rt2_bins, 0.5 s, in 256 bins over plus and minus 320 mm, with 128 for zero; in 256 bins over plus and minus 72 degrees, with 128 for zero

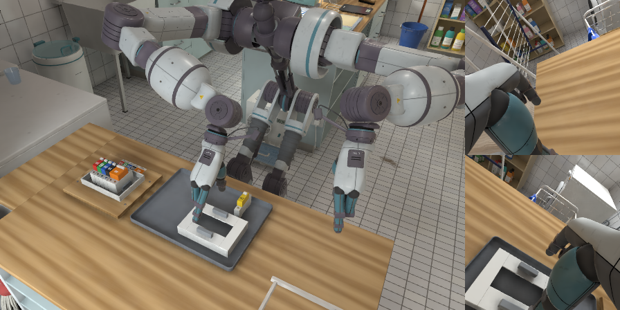R 733 179 123, 0 -1 -100, 100 6 0, 79, tips 21 -10 153, 21 125 154, 9 54 92. L 654 503 217, -1 0 -100, -93 -37 1, 61, tips 21 -3 153, 21 -113 155, 9 -54 93. Camera 1287 603 848, -66 -42 -63, -54 84 1

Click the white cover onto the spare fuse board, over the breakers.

0 128 131 125 128 128 128 86 128 128 128 128 128 128 128 128 128 128 128 128 128 128 128 126 128 128 128 128 128 128 128 128 128
